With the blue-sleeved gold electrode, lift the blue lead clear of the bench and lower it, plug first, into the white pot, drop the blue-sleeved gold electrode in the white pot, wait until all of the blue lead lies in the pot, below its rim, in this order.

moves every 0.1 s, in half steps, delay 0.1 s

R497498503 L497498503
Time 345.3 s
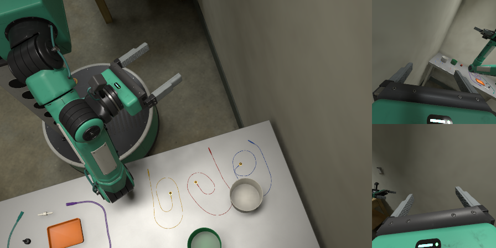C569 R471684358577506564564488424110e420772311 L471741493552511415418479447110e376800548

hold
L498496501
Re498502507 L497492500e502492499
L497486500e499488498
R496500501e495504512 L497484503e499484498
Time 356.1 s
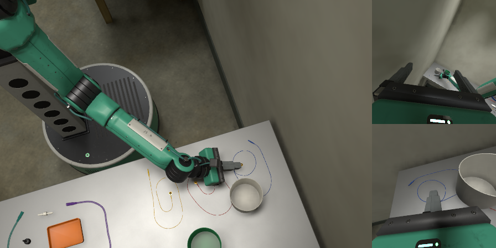C569 R514809329583555514517500401000e397751374 L470678493552511415418479447110e376737548

R500494500
R497486500
R497474500
R497472500
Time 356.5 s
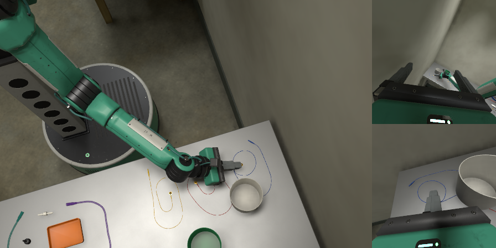C569 R514808329582555514517500401000e397752374 L471678493552511415418479447110e376737548

hold
R498494501
hold
hold
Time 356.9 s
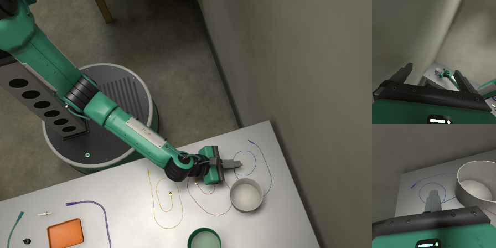C569 R514805329582555514517500401000e395752375 L471678493552511415418479447110e376737548

hold
hold
R496494498500498497516
R493490498502494496539
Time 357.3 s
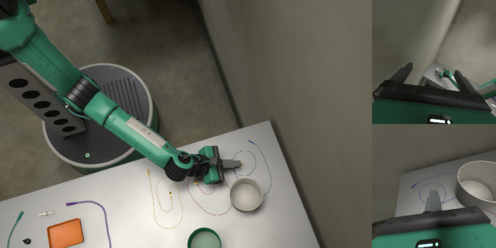C569 R514804329582555514517500401000e395752375 L471678493552511415418479447110e376737548

R489488496501488494500
R486486496501486494512
R486488496502490496500
R490488498500494497500
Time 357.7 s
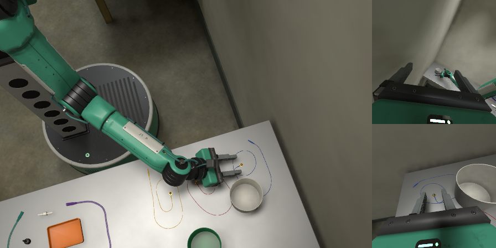C569 R512802329583552521524500403040e394752371 L471678493552511415418479447110e376737548

R493492501
hold
hold
hold
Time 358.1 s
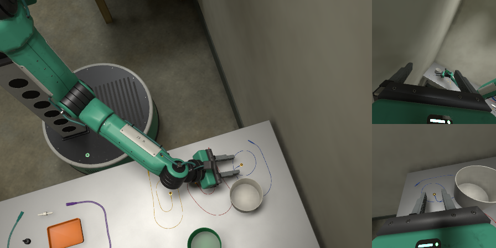C569 R511801328583551523527500404040e392752370 L471678493552511415418479447110e376737548

R500500500500500500496
R501504502500498500500
R504508502500496500496
R504508502
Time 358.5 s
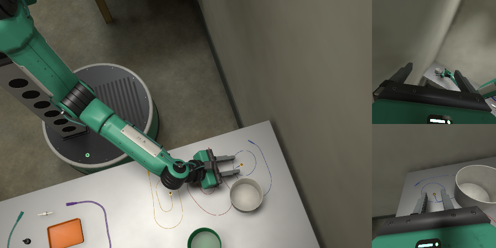C569 R511802328583551524528500404032e393752369 L471678493552511415418479447110e376737548

R504506502500498500496
R501508502500496500500e514498498
R501508502500496500496
R503508503
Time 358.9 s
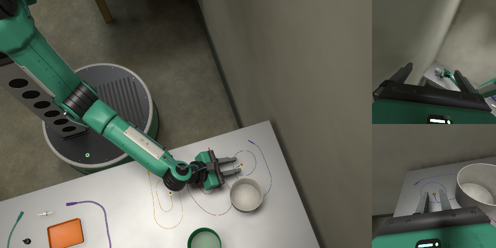C569 R513805329582551526530500405024e395751368 L471678493552511415418479447110e376737548

R504506502500498500496
R501508502
R501508502500500500496
R503506503
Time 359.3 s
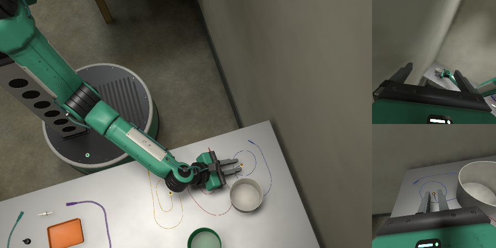C569 R513807329581551527531500405016e397751368 L471678493552511415418479447110e376737548

R503508503
R503508503
R504506502
R503508503
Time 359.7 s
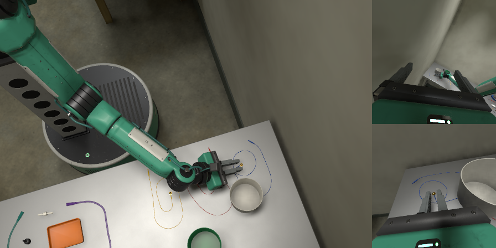C569 R515809330582551527531500405016e398750367 L471678493552511415418479447110e376737548

R501508502
R497498500
hold
hold
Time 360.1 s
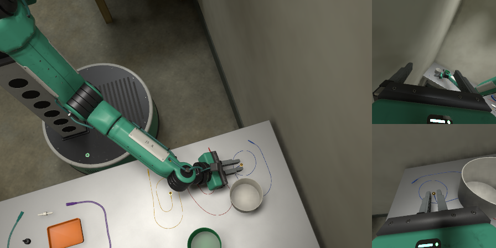C569 R515809330582551527531500405016e399750367 L470678493552511415418479447110e376737548

hold
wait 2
R498498501500500500496
hold
R498498501500500500497
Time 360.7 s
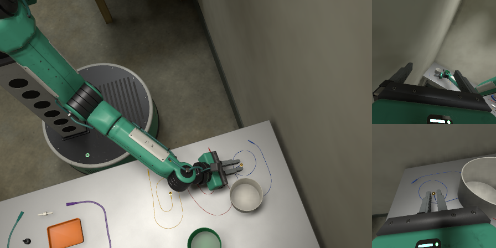C569 R515809330582551527531500405012e399750367 L471678493552511415418479447110e376737548

hold
R498498501500500500497
hold
R499498498
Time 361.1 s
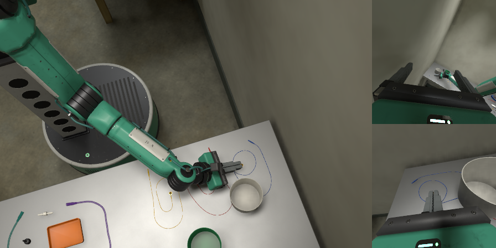C569 R515809330581552527531500405001e399750367 L471678493552511415418479447110e376737548

hold
hold
hold
hold
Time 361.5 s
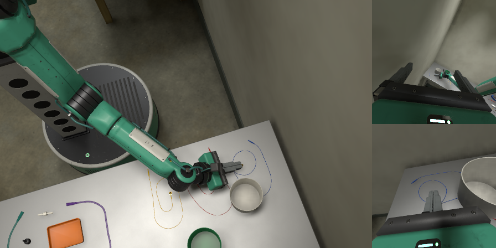C569 R515809330581552527531500405000e399750367 L471678493552511415418479447110e376737548

hold
hold
hold
R498498501500500500497
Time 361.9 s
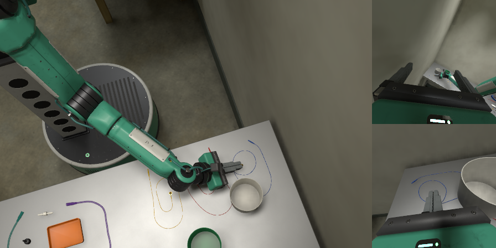C569 R515809330581552527531500405001e399750367 L471678493552511415418479447110e376737548

hold
hold
hold
hold
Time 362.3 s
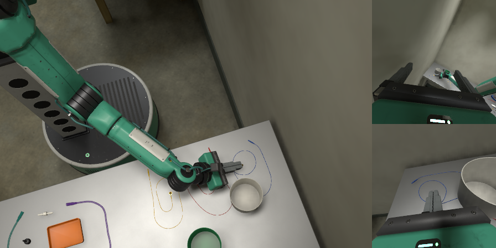C569 R515809330581552527531500405001e399750367 L471678493552511415418479447110e376737548

R498484501
R498468501
R498444501
R498422501e485504507
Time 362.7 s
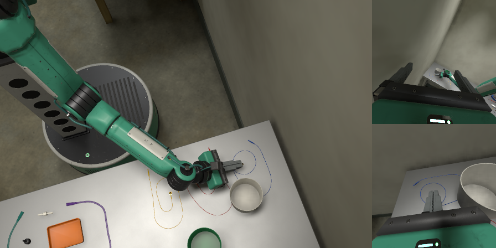C569 R515805330581552527531500405001e398751367 L471678493552511415418479447110e376737548

R503406503e489504509
R505396503500502500500e492502506
R507390502500504500500e499500506
R508392504500506500500e505500506
